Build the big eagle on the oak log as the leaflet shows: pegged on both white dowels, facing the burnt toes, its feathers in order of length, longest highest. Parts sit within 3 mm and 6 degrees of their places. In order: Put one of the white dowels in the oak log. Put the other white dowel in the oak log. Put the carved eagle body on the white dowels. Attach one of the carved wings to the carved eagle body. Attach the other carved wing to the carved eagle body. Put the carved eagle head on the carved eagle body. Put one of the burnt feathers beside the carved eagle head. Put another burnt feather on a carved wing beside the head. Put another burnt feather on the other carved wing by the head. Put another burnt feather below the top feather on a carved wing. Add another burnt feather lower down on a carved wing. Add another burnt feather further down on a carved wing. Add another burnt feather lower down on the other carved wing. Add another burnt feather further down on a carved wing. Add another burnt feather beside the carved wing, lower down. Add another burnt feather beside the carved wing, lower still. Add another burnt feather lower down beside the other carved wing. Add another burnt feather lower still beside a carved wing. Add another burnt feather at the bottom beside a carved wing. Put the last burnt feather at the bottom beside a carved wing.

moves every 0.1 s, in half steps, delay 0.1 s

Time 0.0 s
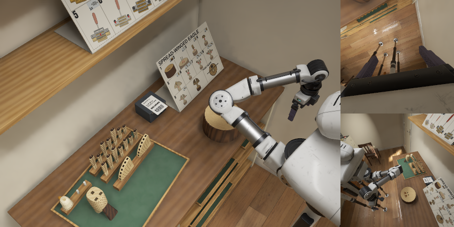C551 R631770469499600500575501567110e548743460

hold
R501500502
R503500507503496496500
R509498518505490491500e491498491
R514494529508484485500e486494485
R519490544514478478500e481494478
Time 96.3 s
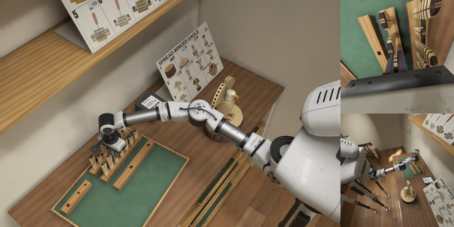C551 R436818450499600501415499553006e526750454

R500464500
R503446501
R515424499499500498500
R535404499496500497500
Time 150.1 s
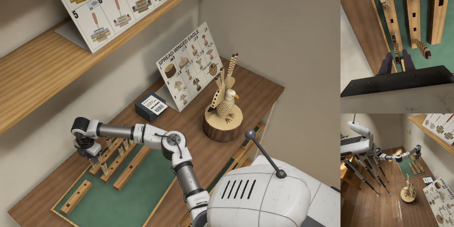C551 R412816442499600500585501448028e501756421

hold
hold
R500500500500500500472
hold
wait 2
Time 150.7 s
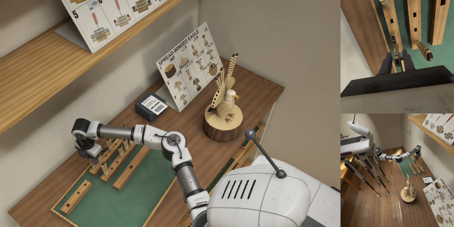C551 R412816443499600500585501448007e501757421

hold
hold
R500498500
R500488500
R500474500
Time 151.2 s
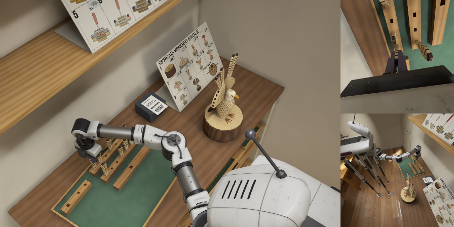C551 R412816443499600500585501448006e501756421

R506456499
R516444501501500497500
R546438503505500496500
R577436508506502493500
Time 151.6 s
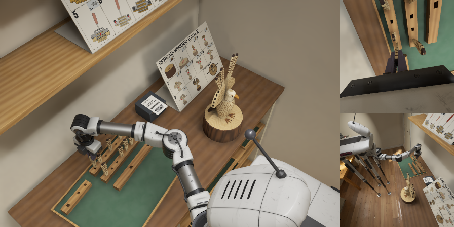C551 R416805443500600502585501448006e504750421

R609434515507502492500
R626432518508502489500
R636432524512502488500
R635430529512502488500
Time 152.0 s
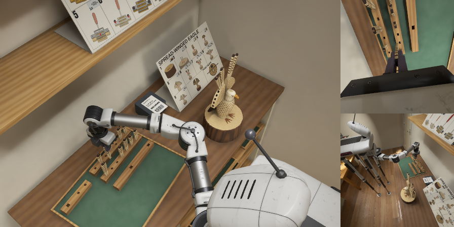C551 R437793446505600508585500447006e525740422

R635432533512502488500
R634432536513502490500
R636432539515502489500
R636432539515502489500
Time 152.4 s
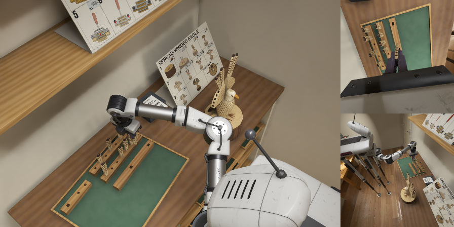C551 R468777454514597518584499446006e546731417

R634434540515502489500
R634436540513502490500e585480460
R635434538515502489500e580498464
R635434538515504489500e576504464
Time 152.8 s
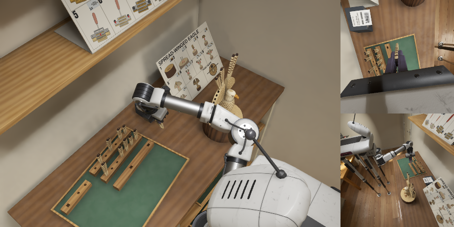C551 R493765461520594527583498445006e565726409

R633436538515504489500e569504463
R632438541515502489500e563498457
R632442544515502489500e558502459
R627446548515502490500e551504463
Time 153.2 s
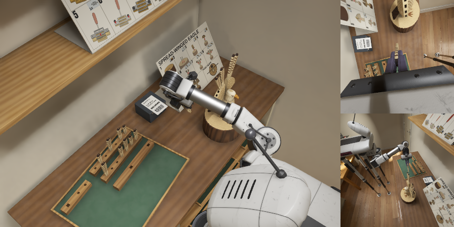C551 R524750471528588537582498443006e578727400

R608460546514502493500
R589476542513500494500
R563492534508500494500
R542506529e511496486
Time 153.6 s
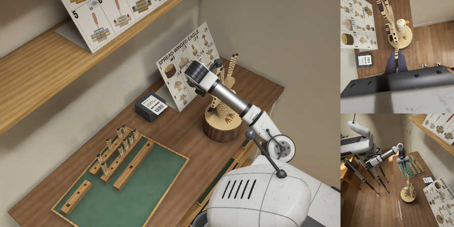C551 R542744479532584544582499443006e585727395

R523514520e506496490
R510514513502500499500
R503510505
hold
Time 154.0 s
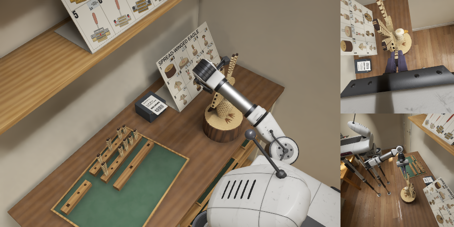C551 R546746482533583545582499442006e586727394

hold
hold
R498500501
R495500504
R492500506498500501500
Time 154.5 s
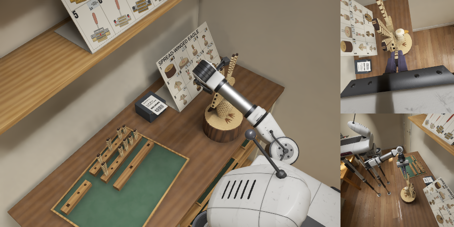C551 R546747483533583545582499442006e586727394

R490500507
R490500507
R490500507499500498500
R490500507
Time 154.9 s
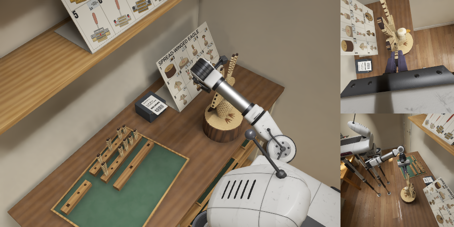C551 R544747484533583544582498442006e583727396

R492500506
R494500505
R497502504
R499504503
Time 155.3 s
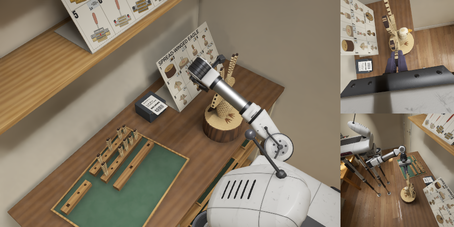C551 R543747485533583544582498442006e582726397

R502506504
hold
R502504504
R502506504
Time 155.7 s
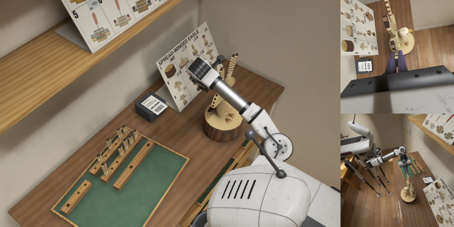C551 R543748486533583544582498442006e582727397

R504506503
R504506503
R504508503498500501500
R503508505
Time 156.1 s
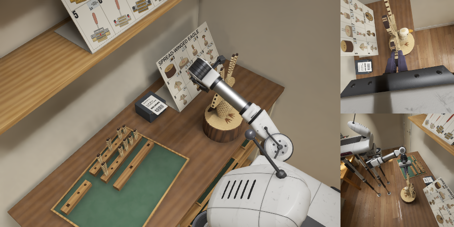C551 R544749487533584544582498442006e582728397

R503508505
R502508504
R504508503
R504508503
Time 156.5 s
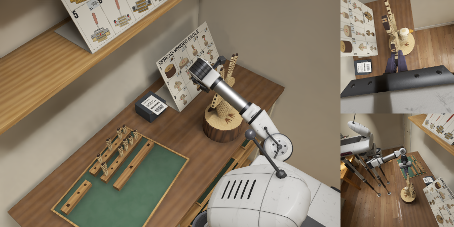C551 R544751488533584544582498442006e583728398

R502506504
R501504502
R501504502
R502506504
R500500500
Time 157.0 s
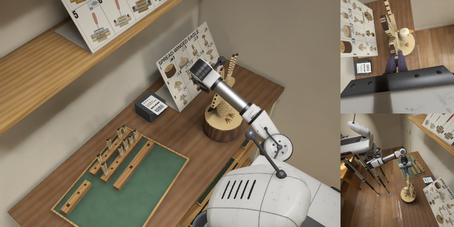C551 R545751488533584544582498442006e583729398

hold
hold
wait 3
R500502500500500500522
hold
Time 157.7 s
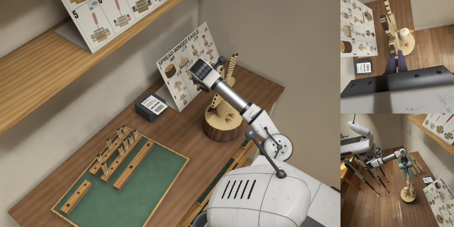C551 R545751488533584544582498442006e583729398

hold
hold
hold
hold
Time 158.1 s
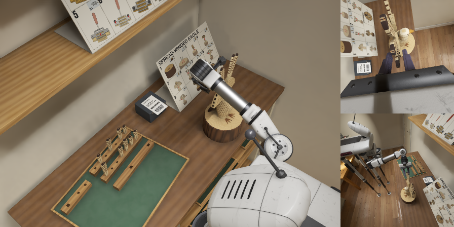C551 R545752488533584544582498442028e583729398

R499496498
R495488494
R490478487
R478466477e492492502
R466464470496500502500e487494506
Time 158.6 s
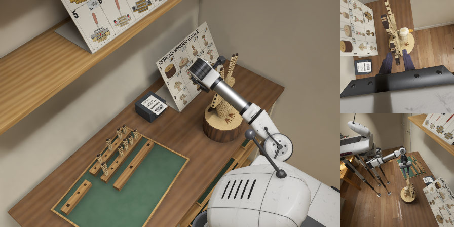C551 R543748486533584544582498442028e582727397

R444480462493500503500
R421502460490498507500
R398528462488498508500
R381548468485498510500
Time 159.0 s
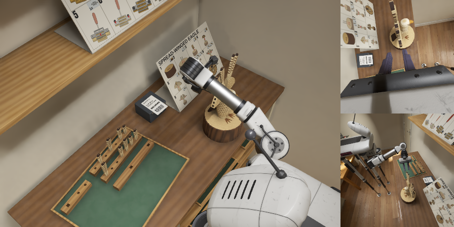C551 R527747477529588539582498443028e576726401

R370562478483498510500
R367568486484498512500
R367570490484498512500
R368570492485498511500e418524546
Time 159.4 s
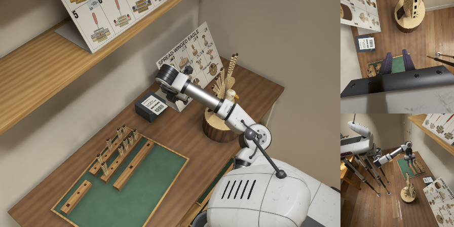C551 R503759474522593530583498444028e561731412

R367570490485498511500e416508533
R368570488485498511500e414514530
R368570488485498514500e410528530
R368572488485498514500e407542529
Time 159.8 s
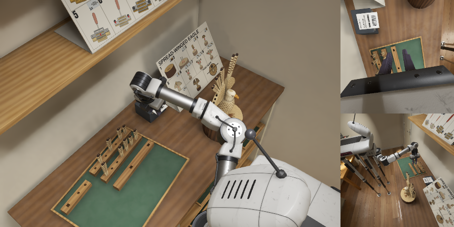C551 R472775471514597518584498446028e543735419

R369572489486498513500
R369570489486498513500
R373568489486498513500
R382564490488498512500
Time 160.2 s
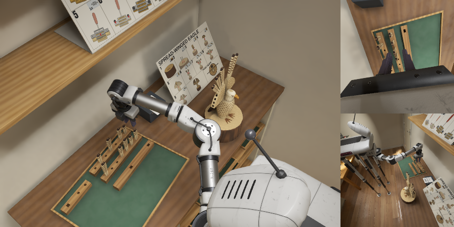C551 R448788469506599508584499446028e521745423

R402558494489498510500
R425550496493498508500
R452544496496498506500
R473536499
